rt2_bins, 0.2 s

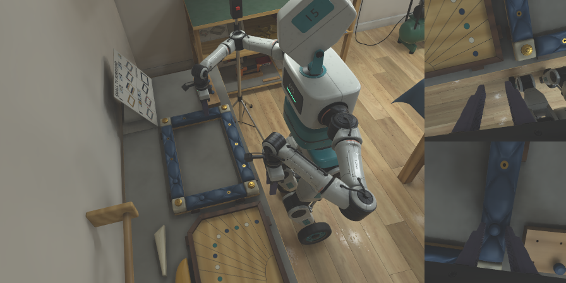R 482 -297 55, 0 0 -100, 0 -100 0, 38. L 333 309 176, 0 0 -100, -8 -100 0, 38. Base. Camera 586 918 1242, -6 -64 -76, -97 21 -10

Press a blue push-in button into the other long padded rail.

0 128 128 134 128 128 128 179 128 128 128 128 128 128 179 128 128 128
